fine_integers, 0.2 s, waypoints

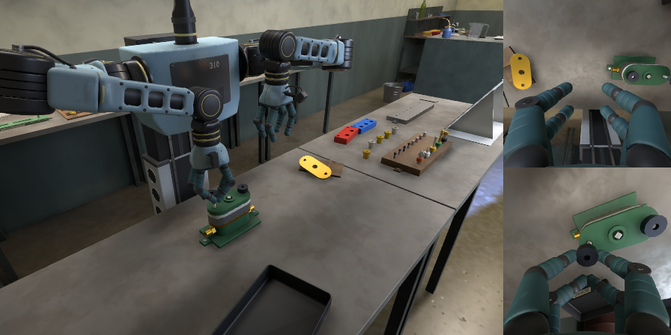R 339 -155 142, 10 -4 -99, 34 94 0, 21, tips 19 -19 131, 19 19 131, -19 5 127, -19 -5 126. L 328 73 233, 0 0 -100, 0 -100 0, 38, tips 19 27 131, 19 -27 131, -19 -27 131, -19 27 131. Base. Camera 834 -503 554, -63 60 -49, 70 72 -2
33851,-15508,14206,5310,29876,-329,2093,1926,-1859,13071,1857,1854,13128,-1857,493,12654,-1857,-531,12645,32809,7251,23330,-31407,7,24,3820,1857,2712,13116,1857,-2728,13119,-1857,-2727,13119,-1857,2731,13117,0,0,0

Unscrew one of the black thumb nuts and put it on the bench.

33293,-18054,15165,12048,27938,-698,609,1899,578,11982,1857,-1718,11123,-1857,-1462,11346,-1857,1468,11346,32900,6566,22992,-31297,2608,37,3809,1857,2647,13047,1857,-2779,13057,-1857,-2778,13057,-1857,2782,13055,-24,23,0
